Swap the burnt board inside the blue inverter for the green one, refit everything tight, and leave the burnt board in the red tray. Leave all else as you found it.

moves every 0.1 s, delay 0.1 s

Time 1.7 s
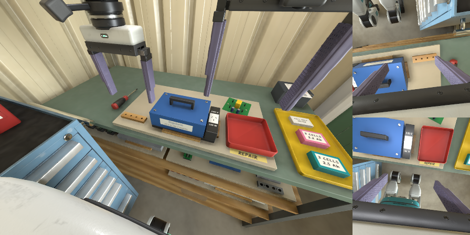C544 R532533298500600500595500469128e587479248 L465551328500600500405500532128e402483286 E519544

hold
R500498500 L500498500
R500493500e500493500 L500493500e500493500
R500486500e500485500 L500485500e500485500
R500480500e500480500 L500479500e500480500
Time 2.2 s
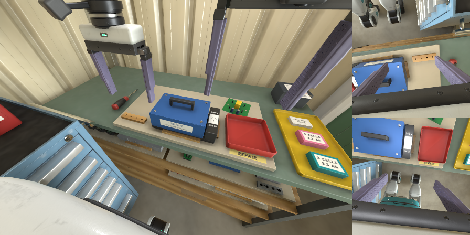C544 R532532298500600500595500469128e587480248 L465551328500600500405500532128e402484286 E519544

R500475500e499479500 L500476500e501478499
R500475500e499479500 L500476500e501478499
R500478499e499479500 L500478500e500479500
R500480500e500479500 L500479500e500480501
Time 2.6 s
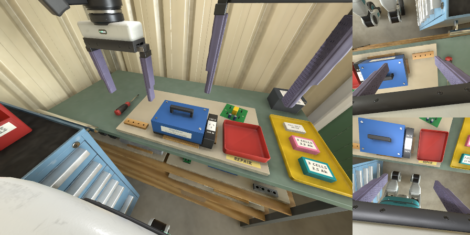C544 R532531298500600500595500469128e586480248 L465549328500600500405500532128e403484285 E519544

R500480500e500479500 L500481500e500480501
R500480500e500480500 L500480500e500479500
R500481500e500480500 L500481500e500480500
R500480500e500480500 L500480500e500480500
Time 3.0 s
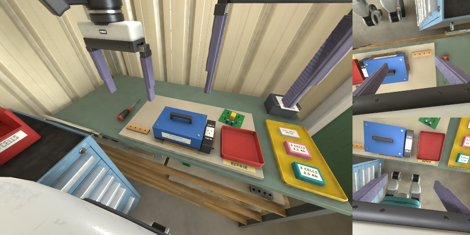C544 R532531298500600500595500469128e586479248 L465549328500600500405500532128e403483285 E519544

R500480500e500480500 L500480500e500480500
R500480500e500480500 L500480500e500480500
R500484500e501481500 L500484500e499481501
R500491500e502485501 L500491500e499485501
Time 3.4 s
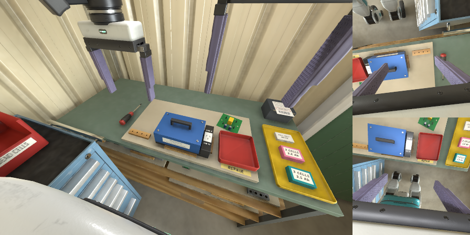C544 R532532298500600500595500469128e586479248 L465550328500600500405500532128e403483286 E519544

hold
hold
hold
hold
